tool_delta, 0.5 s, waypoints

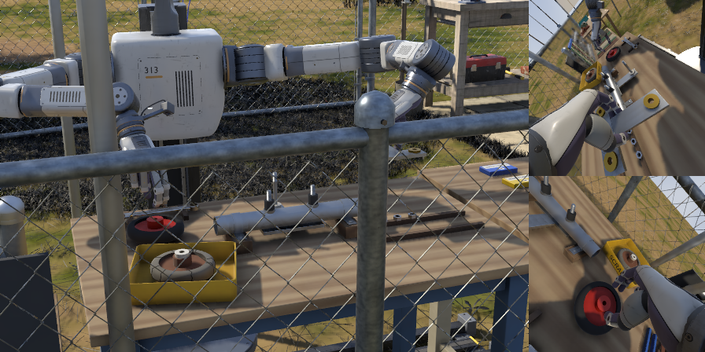R -253 552 1542, 0 100 0, 52 0 -85, 48, tips 15 15 124, 24 79 126, 6 78 125, -10 41 66, -21 39 59. L 266 484 1643, 1 100 -3, 96 0 29, 34, tips 15 -22 125, 24 -71 125, 6 -71 125, -11 -43 56, -22 -42 51. Base. Camera 651, -1 31 95, 100 2 0

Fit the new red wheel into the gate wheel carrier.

R500499551500500500501t500500500i500500500m500501500r500500500l500500500 L501500497500500500485t502469490i497516496m500516493r500500500l500500500 B500500500
